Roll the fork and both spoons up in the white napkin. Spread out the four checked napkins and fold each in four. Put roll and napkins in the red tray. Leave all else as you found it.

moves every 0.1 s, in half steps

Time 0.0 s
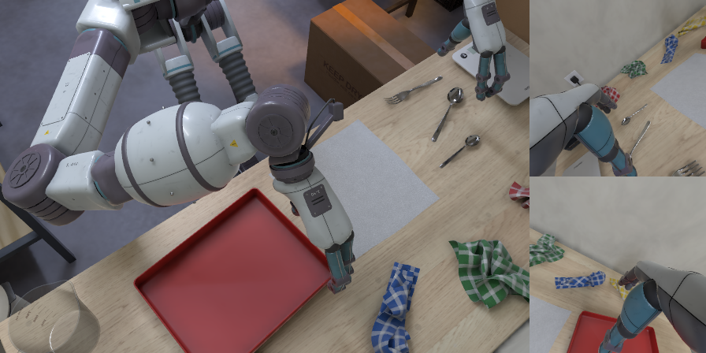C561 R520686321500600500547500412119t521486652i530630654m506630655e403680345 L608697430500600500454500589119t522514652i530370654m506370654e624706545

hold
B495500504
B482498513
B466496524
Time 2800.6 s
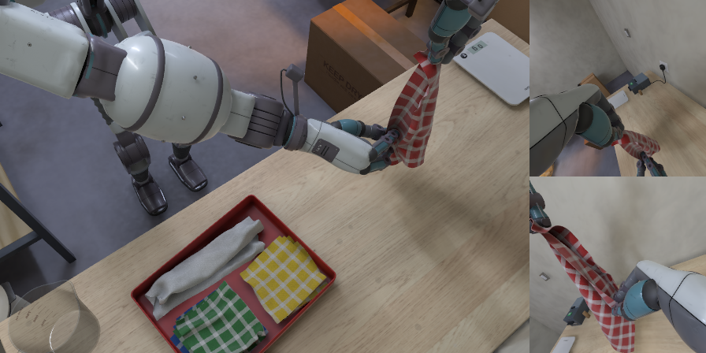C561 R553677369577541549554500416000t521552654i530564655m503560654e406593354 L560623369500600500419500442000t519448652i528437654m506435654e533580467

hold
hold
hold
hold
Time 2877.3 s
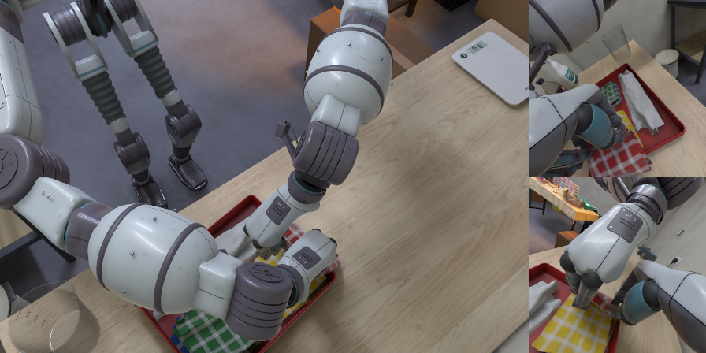C561 R518713318510599509572486568000t522547654i528565655m506561654e398666341 L501713335510599510572486568000t521454654i530437655m505440653e546655454

hold
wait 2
R496506496502500496500 L494506495502500498500
R489512489 L489512489504500496500
R482520482505500494500 L482518482505500494500
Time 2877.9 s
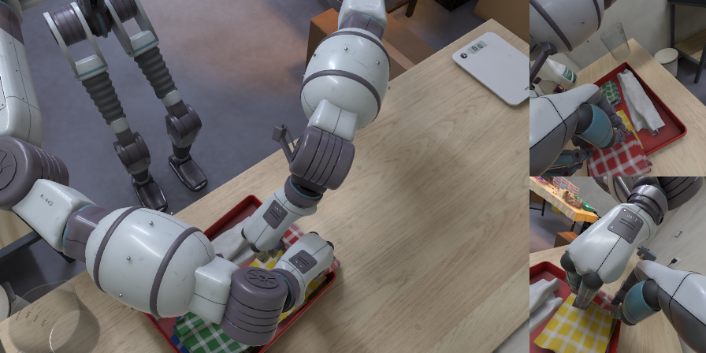C561 R517715317512599511572484568000t522547654i528565655m506561654e397668341 L500715334512599512572484567000t521454654i530437655m505440653e545655452

R480520478507498493500e486512499 L478520478505500492500
R478524478507500493500 L476522478507498493500
R478520478507500493500 L476522478507500493500
R476522478507500493500 L478520480507500493500e474492461
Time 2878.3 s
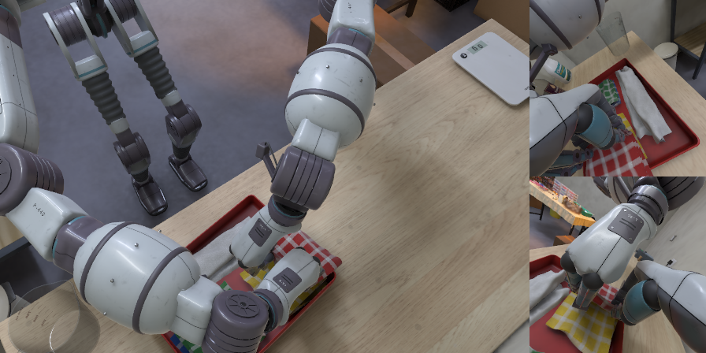C561 R512719313517597516571477567000t522547654i528565655m506561654e393671341 L495719329517597516571477566000t521454654i530437655m505440653e540656444

R478520478507500493500 L476520480507500493500
R478520478507500495500 L476518478507500493500
R476522476507500495500 L474522477507500493500
R476520476507500495500 L474520475505500494500
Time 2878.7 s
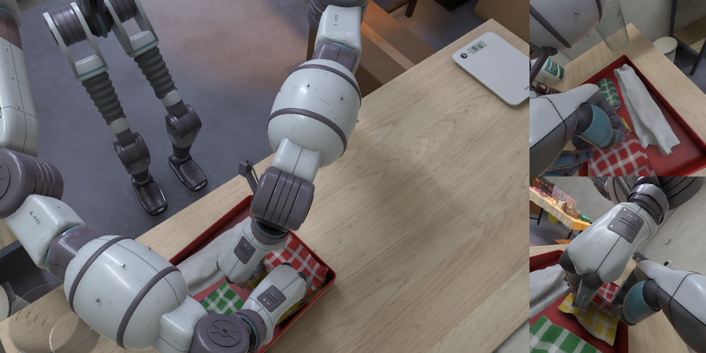C561 R507723308522595520569470566000t522547654i528565655m506561654e391675341 L491723325521595521570470565000t521454654i530437655m505440653e533655436

R476518478505500494500 L476518478505500494500
R482514482505500494500 L481514484505500494500
R487510487 L485510489503500494500
R493506493502500498500 L491506493
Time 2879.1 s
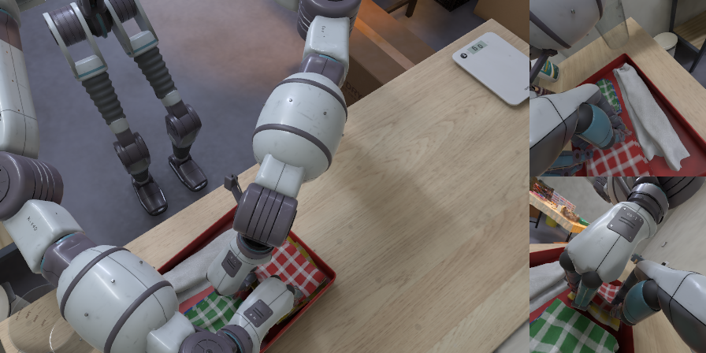C561 R504726305525594523568466565000t522547654i528565655m506561654e390677342 L487726322525594524569466564000t521454654i530437655m505440653e528655430

hold
hold
hold
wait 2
R500498498
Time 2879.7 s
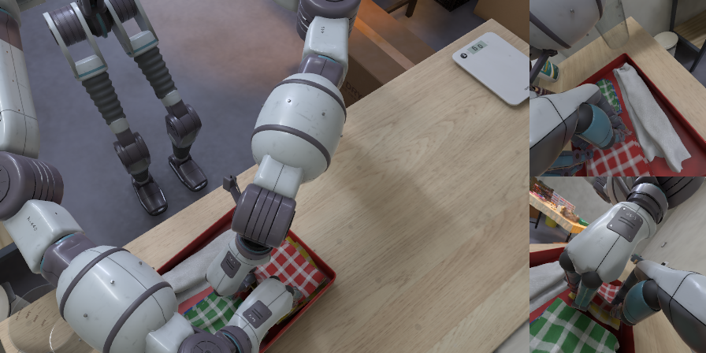C561 R504726305525594523568466565000t522547654i528565655m506561654e390678342 L487726322525594523568466564000t521454654i530437655m505440653e527655430

hold
R500498500
hold
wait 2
Rt503526489i500484492m501496496 Lt503473489i499515493m501501498
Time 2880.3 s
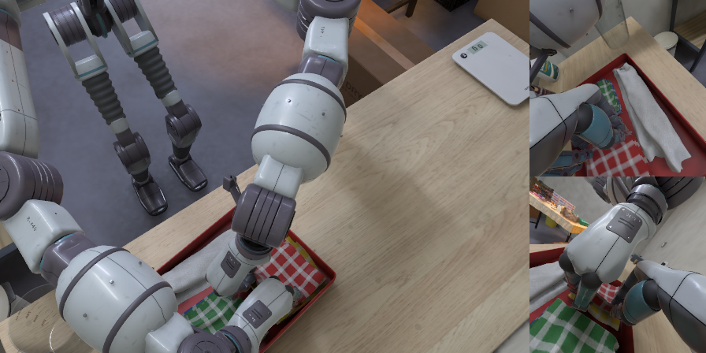C561 R504726305525594523568466565000t522547654i528565655m506561654e390677342 L487726321525594523568466564000t521454654i530437655m505440653e527655430

Rt501506496i501503499m500508499 Lt502493496i499498498m501490501
Rt500492499i502512500m500514500 Lt501507499i499486500m500485501
Rt499489500i502512500m500515501 Lt501511500i498482501m500484502
Rt499488501m500511501 Lt501512502i499487500
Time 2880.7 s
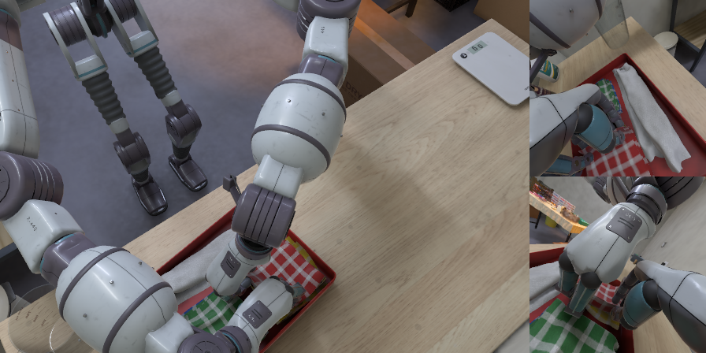C561 R503726305525594523568466565012t522542652i530575655m506574654e390677342 L487726322525594523568466564012t522458652i530425655m506425654e528655430

Rt500495501i500503500m500504501 Lt500505501i500496500m500496501
Li501502499
Lt500499500
Rt500501500 L500498498i500501500
R498500498
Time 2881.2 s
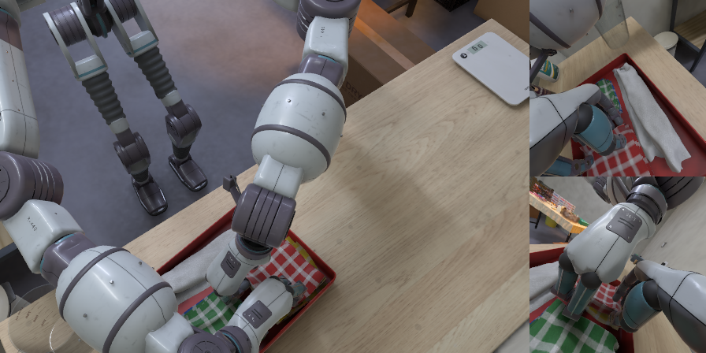C561 R504726305525594523568466565021t521537653i530579655m506579655e390677342 L487726322525594523568466564021t522463653i530422654m506421655e527655430

hold
L498500500
R500498500
hold
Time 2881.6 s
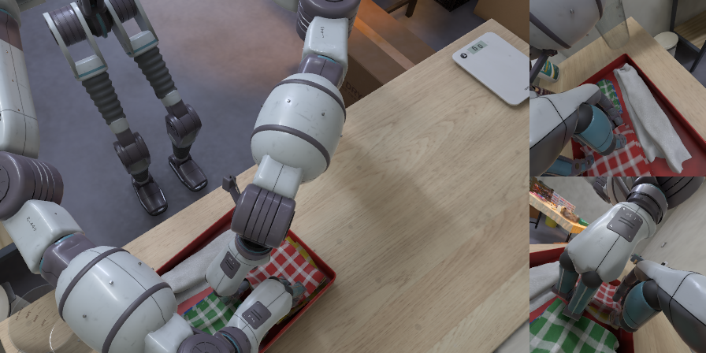C561 R503726305525594524568466565020t521538653i530579655m506579655e390677342 L487726321525594523568466564020t522462653i530422655m506421655e527655430

hold
hold
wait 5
R493496493 L494496495
R487492487 L487490489
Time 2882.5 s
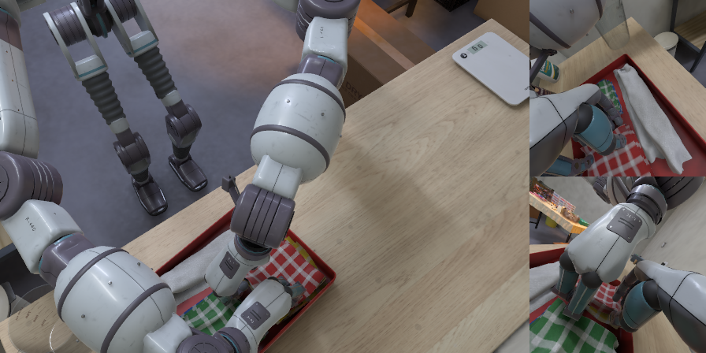C561 R502725304525594523568466565020t521538653i530579655m506579655e390677342 L486725321525594523568466565020t522462653i530422655m506421655e527655429

R483486484 L483486484e487488487
R483486486500500502500 L483484484500500502500e487486487
R485482487498500504500 L487482487498500504500
R491480491496500504500 L491480489496500504500
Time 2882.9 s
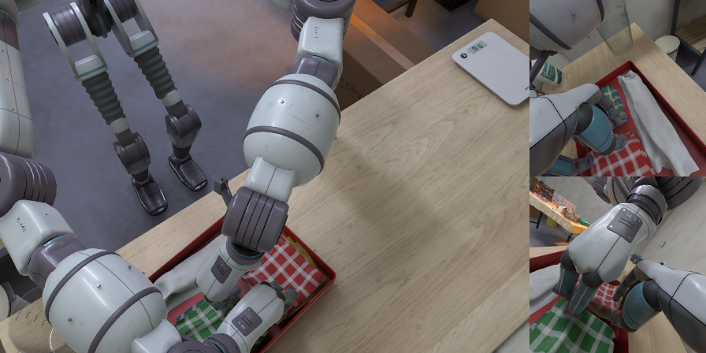C561 R499721301524595522569467565020t521538653i530579655m506579655e389675341 L483722318523595522569468565020t522462653i530422655m506421655e525653427

R494480495493500505500 L494478495495500506500
R498476498493500507500e495474489 L498474498493500507500
R500470498493500507500 L500472500491500507500
R500470500493500507500 L502472502491500507500
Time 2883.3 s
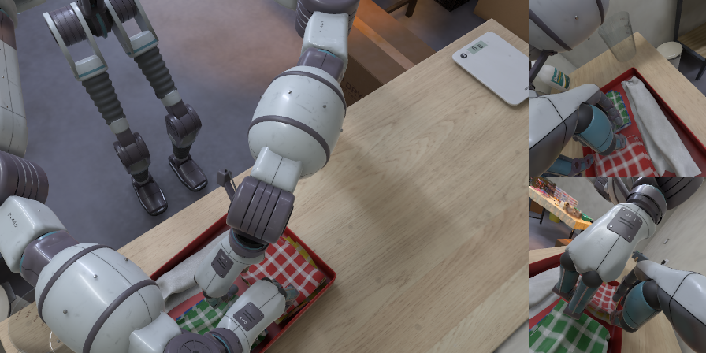C561 R499717300519597518570474566020t521538653i530579655m506579655e387670339 L482717317519597517570474566020t522462653i530422655m506421655e527653429

R500470502491498509500 L500470500493500509500
R500472500491500509500 L502472500493500509500
R502476502493500507500 L500478500493500507500
R500482500495500506500 L502484502495500506500
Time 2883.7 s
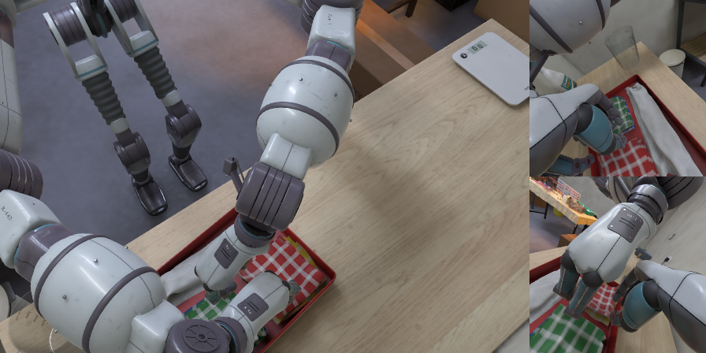C561 R498711300513598512571482568020t521538653i530579655m506579655e387666338 L482711317513598513572482567020t522462653i530422655m506421655e530653432

L500492500
R500498500
L500500500500500500500
hold
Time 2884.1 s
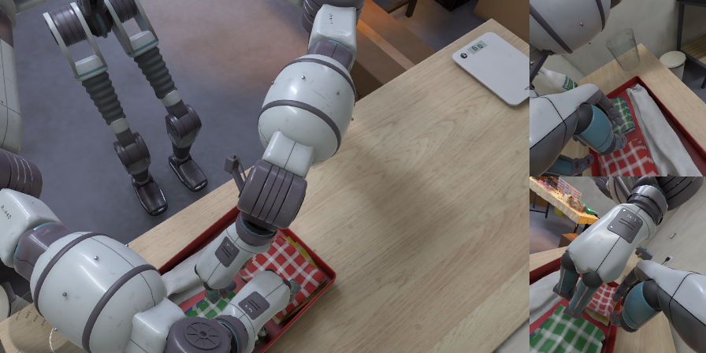C561 R498710300513598512571483568020t521538653i530579655m506579655e387665338 L482711317512598512572483567020t522462653i530422655m506421655e530653433

hold
L500500500
R500498500t500499500i500501500m500501500 L502498502t500501500i500499500m500499500
R500486502500504500500t500495500i500505500m500505500 L511486511498496502500t500505500i500495500m500495500e516486518
R499472506498506502500t500492500i500508500m500508500 L526472525498490502500t500508500i500492500m500492500
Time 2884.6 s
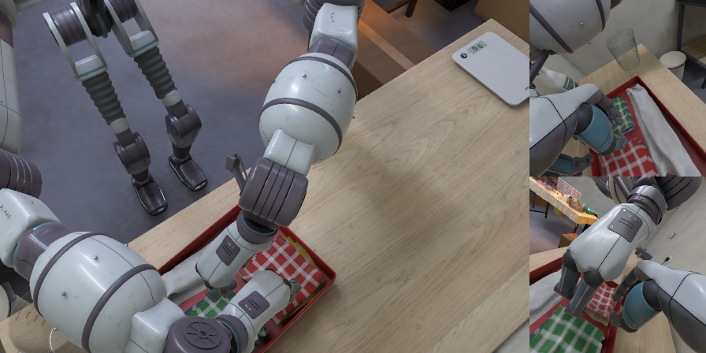C561 R498710300513598512572483568022t521537653i530579655m506579655e386665337 L482710317512598512572483568021t522463653i530421655m506421655e532652434

R499456512496510504500t500489500i500510500m500510500 L538456540496486504500t500510500i500490500m500490500
R498450516495512506500t500489500i500511500m500511500 L545450552496484504500t500511500i500489500m500490500
R496442518495516506500t500489500i500511500m500511500e461470486 L554442561496480504500t500511500i500489500m500489500
R496440522498518504500t500489500i500511500m500511500e457466486 L558438566495478506500t500512500i500489500m500489500e556470584
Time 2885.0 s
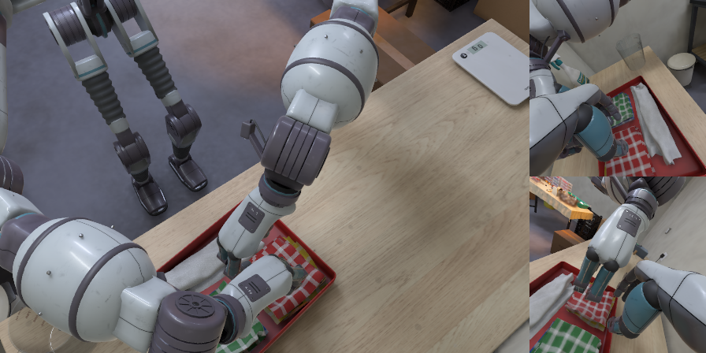C561 R498699303510599508578488561050t521523653i530594655m506594655e380660335 L492699328509599510563487577050t522477653i530406655m506407655e542648447

R494438524498520504500t500489500i500510500m500511500 L560438568495478506500t500512500i500490500m500489500e554470589
R494438526498520504500t500488500i500511500m500511500 L560440570495478506500t500512500i500489500m500489500e548472589
R495444528498520504500t500488500i500511500m500511500 L560446572496478504500t500511500i500489500m500489500e544476592
R495450530498520504500t500489500i500511500m500510500 L560450570498478504500t500511500i500489500m500489500e538480592
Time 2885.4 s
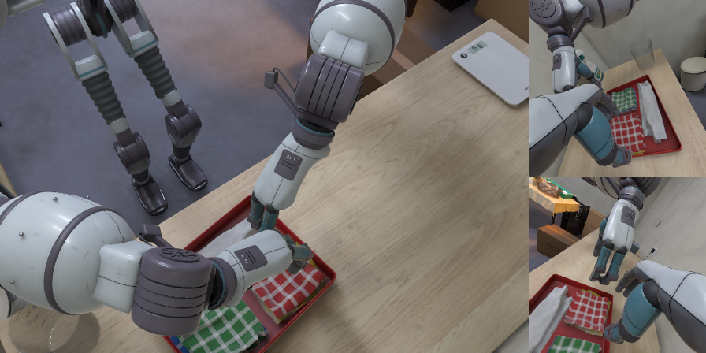C561 R497687308508600504587492549079t521509653i530608655m506608655e372653333 L505687342504600506550492587079t521491654i530392655m506392655e553642467

R495456534498522504500t500489500i500510500m500510500 L556456568498478504500t500511500i500490500m500489500e530482583
R494460538500522504500 L554462567498480502500e526486583
R495462548500524504500 L552466569498480502500e524484589
R499460556500526504500 L552466571498480502500
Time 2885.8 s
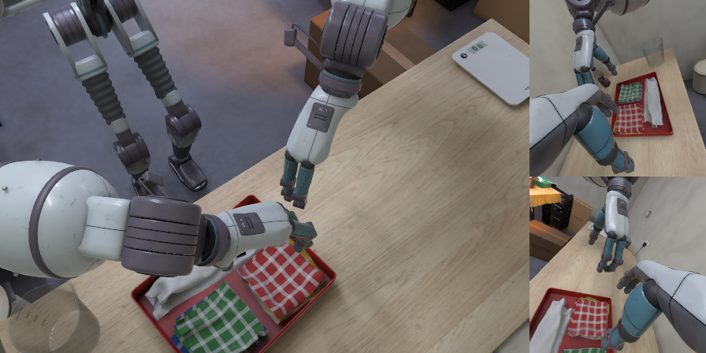C561 R496679314505600502593495536099t521498653i530617655m506617655e365647332 L515679354502600505538495593099t521502654i530383655m505382655e559638485

R500462566500526504500 L551466575496478502500
R499466572500528504500 L551470577496478502500
R501468578500528502500 L549472577498480502500
R498470580500530502500 L547474577498480502500e505490591
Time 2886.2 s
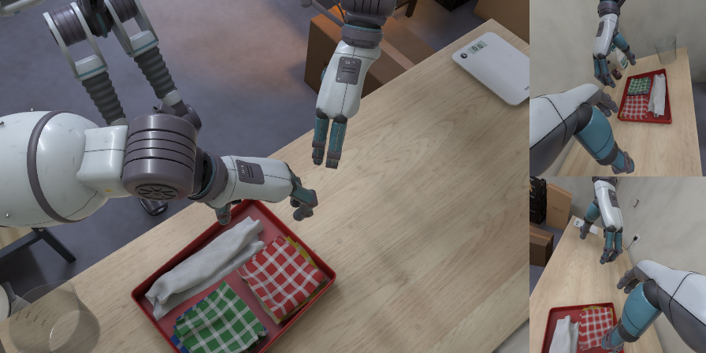C561 R496671331502600500599498514100t521498653i530617655m506618655e360640332 L527672372500600501521499598100t521502653i530383655m505382655e562637505

R498474580502530502500e490460501 L547476575498480500500e502490591
R496478582502530502500 L547478577500480500500e498492586
R498478584500528502500 L547478577500480500500
R496488586500530502500 L545486577500478500500
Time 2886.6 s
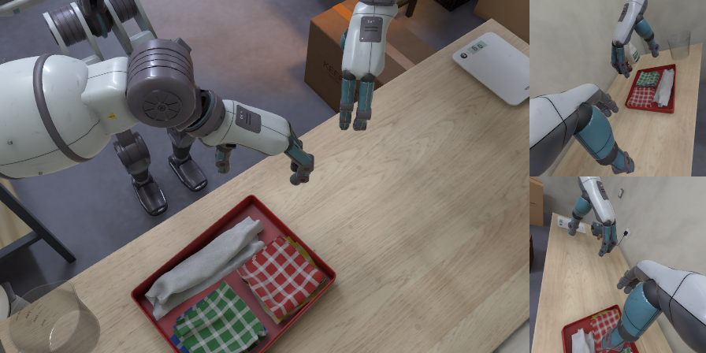C561 R495666346501600500600499494100t521498653i530617655m506618655e358632332 L535667386500600500508500600100t521502653i530383655m506382655e562636524

R493490594502532502500 L547486581500478500500
R490488602502534500500 L548484585502478500500
R490488610500534500500e533456507 L546486589502478500500
R489488612500534502500 L544488589502478500500e478498584
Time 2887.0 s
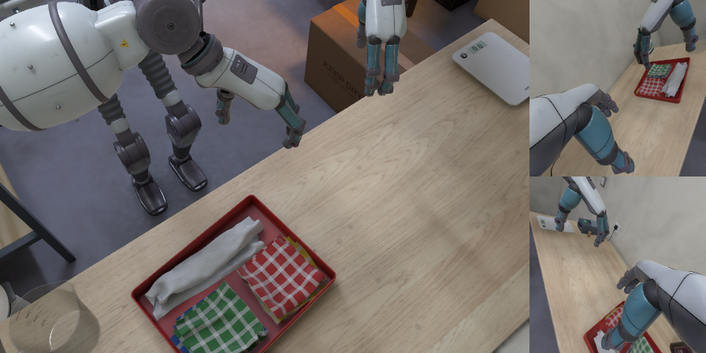C561 R494664366501600500596499471100t521498653i530617655m506618655e363625333 L546664403500600499491501600100t521502653i530383655m506382655e559637542

R490492608500534502500 L540488584502478500500e478496580
R491492598500530500500 L537488574500480500500
R493498578500524500500 L529496559502484500500
R495496556500518502500 L522494542502490500500
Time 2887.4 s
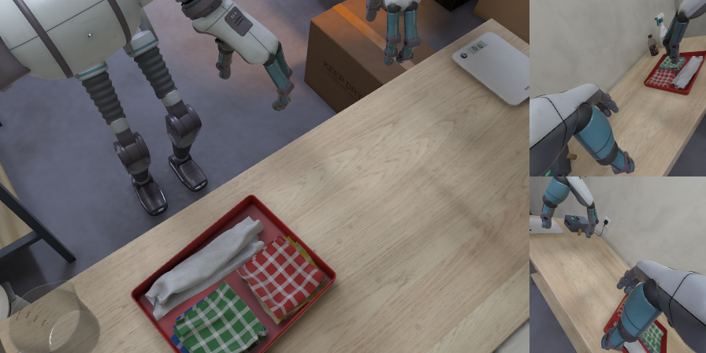C561 R492662389501600500585499448100t521498653i530617655m506618655e374617336 L554662422500600499475501597100t521502653i530383655m506382655e554637558

R497500530 L510498521502494500500
hold
hold
hold
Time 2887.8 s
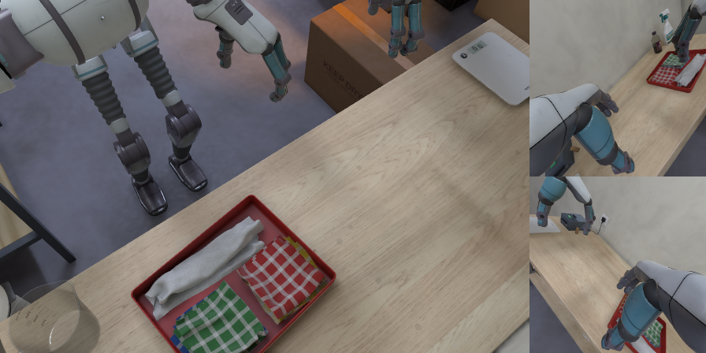C561 R492662393500600500583500444100t521498653i530617655m506618655e378615337 L556662424499600500472500596100t521502654i530383655m506382655e553638560

hold
hold
R500500502500502500500
hold
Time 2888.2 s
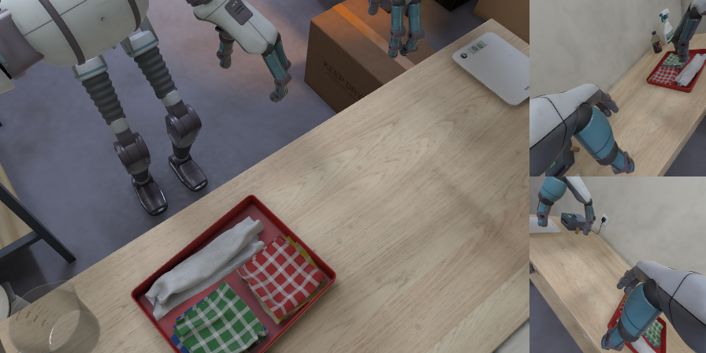C561 R492662393500600500583500444100t521498653i530617655m506618655e378615337 L556662424500600500472500596100t521502653i530383655m506382655e553637560

hold
hold
hold
hold
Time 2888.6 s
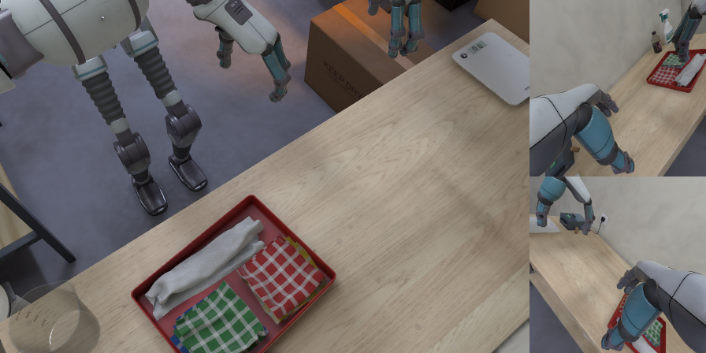C561 R491662393500600500583500444100t521498653i530617655m506618655e378615337 L556662424500600500472500596100t521502654i530383655m506382655e553637560

hold
hold
hold
hold
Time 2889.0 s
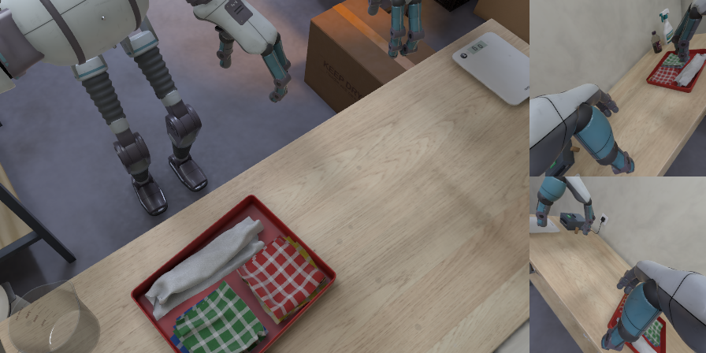C561 R491662393500600500583500444100t521498653i530617655m506618655e378615337 L556662424500600500472500596100t521502654i530383655m506382655e553637560

done
